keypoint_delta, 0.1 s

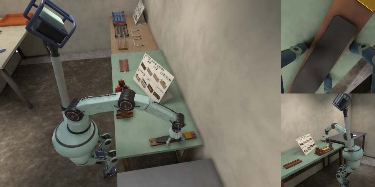R 234 1122 586, 0 100 0, 18 0 -98, 87, tips 0 -52 146, 44 26 147, -45 26 147. Base. Camera 1139, 0 73 69, 100 1 0

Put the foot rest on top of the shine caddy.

R500500500501499495499499504t500506500i495497500m505497500 B500500500
